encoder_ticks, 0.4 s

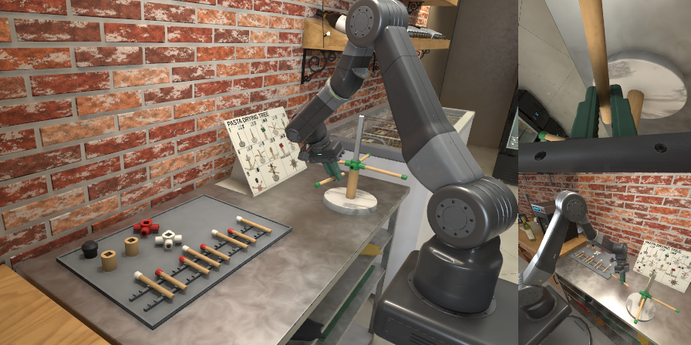R joints 19 48 87 -32 63 -87, 470 -310 151, -34 -38 -86, 94 -11 -33, 11. Torso joints 539. Base. Camera 18 759 577, 54 -76 -35, -81 -59 5
2263,2590,3033,1683,2765,1060,11,539,0,0,2048

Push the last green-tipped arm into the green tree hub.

2334,2589,3036,1608,2693,925,0,539,0,0,2048
